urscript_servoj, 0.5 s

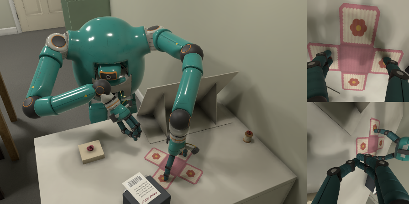R joints 81 37 -47 114 50 -78 33, 521 54 78, 43 47 -77, 51 57 64, 0, tips 0 -4 145, 12 5 146, -12 5 146. L joints 122 44 -117 59 -56 67 -13, 643 190 16, 0 0 -100, 74 -68 0, 125, tips 0 72 146, 12 -71 146, -12 -71 147. Torso joints 407. Base. Camera 1301 -62 854, -77 19 -61, 21 98 2
servoj([1.4136, 0.6502, -0.8270, 1.9841, 0.8715, -1.3657, 0.5766]) # right
rq_move(255) # right
set_thumb([0.000, -0.004, 0.145]) # right
set_index([0.012, 0.005, 0.146]) # right
set_middle([-0.012, 0.005, 0.146]) # right
servoj([2.1245, 0.7717, -2.0391, 1.0294, -0.9831, 1.1675, -0.2295]) # left
rq_move(1) # left
set_thumb([0.000, 0.072, 0.146]) # left
set_index([0.012, -0.071, 0.146]) # left
set_middle([-0.012, -0.071, 0.147]) # left
set_torso([0.407])
set_base([0.000, 0.000, 0.0000])

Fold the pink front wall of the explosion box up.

servoj([1.3727, 0.5131, -0.9255, 1.8075, 0.6964, -1.2653, 0.5929]) # right
set_thumb([0.000, -0.003, 0.144]) # right
set_index([0.012, 0.003, 0.146]) # right
set_middle([-0.012, 0.003, 0.146]) # right
servoj([2.1202, 0.7739, -2.0393, 1.0363, -0.9824, 1.1590, -0.2268]) # left
rq_move(32) # left
set_thumb([0.000, 0.069, 0.146]) # left
set_index([0.012, -0.071, 0.147]) # left
set_middle([-0.012, -0.065, 0.148]) # left
set_base([0.000, 0.000, 0.0001])
